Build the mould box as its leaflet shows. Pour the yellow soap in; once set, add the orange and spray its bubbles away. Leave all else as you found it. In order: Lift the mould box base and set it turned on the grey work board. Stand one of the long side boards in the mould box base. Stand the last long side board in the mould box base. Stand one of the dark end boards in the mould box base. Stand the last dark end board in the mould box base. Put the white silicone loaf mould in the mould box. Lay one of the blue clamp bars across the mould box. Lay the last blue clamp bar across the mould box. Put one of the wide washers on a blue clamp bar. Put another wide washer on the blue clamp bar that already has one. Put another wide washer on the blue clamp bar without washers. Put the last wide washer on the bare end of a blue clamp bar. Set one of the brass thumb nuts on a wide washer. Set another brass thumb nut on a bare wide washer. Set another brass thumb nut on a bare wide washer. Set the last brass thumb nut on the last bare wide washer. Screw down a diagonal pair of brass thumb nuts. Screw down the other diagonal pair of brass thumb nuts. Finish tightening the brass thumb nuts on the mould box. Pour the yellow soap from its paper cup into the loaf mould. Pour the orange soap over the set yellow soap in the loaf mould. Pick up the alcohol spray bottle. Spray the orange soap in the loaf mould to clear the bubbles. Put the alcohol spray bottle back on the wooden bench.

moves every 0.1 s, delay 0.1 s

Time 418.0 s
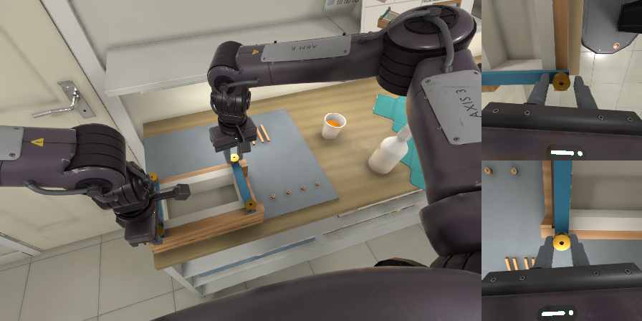C554 R496638351500600500408500462025e561544326 L452638299500600500527500404039e396527273 E484554

L500500499500451500500e498508501
L500500499500451500500
L501499499500451501500
L500499498500451500500
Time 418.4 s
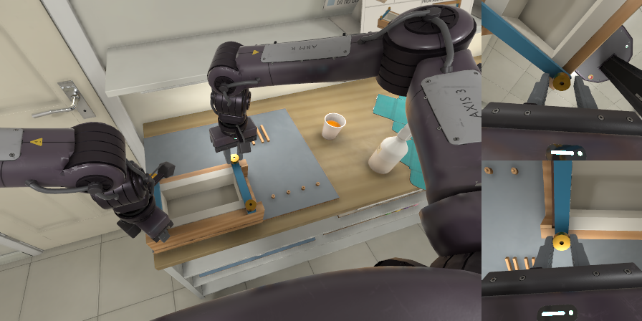C554 R496638351500600500408500462025e561544326 L452638299500600500585500448039e394531272 E484554

L500499499500451500500
L500500498500455500500e498507500
L501500498500472501500
L501499499500490500500
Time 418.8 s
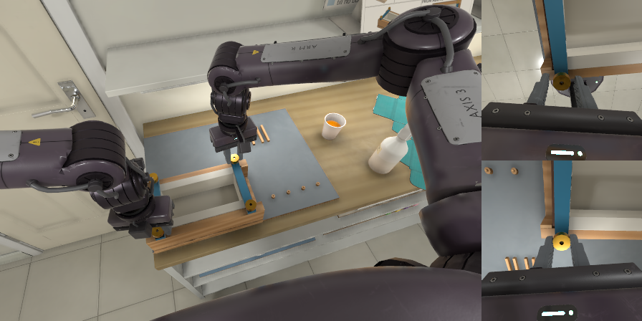C554 R496638351500600500408500462025e561544326 L452638299500600499598500518039e392535272 E484554

hold
L500499499500500500461
hold
hold
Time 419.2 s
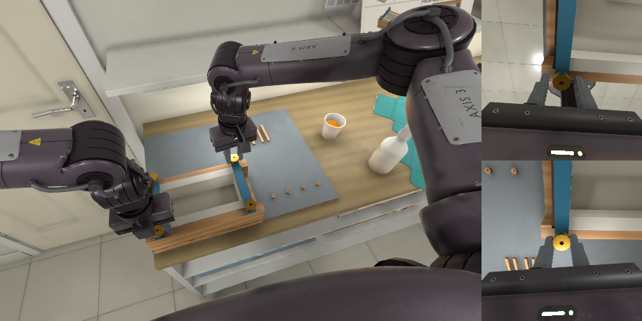C554 R496638351500600500408500462025e561544326 L452638299500600499596500527039e392536272 E484554

hold
hold
hold
hold
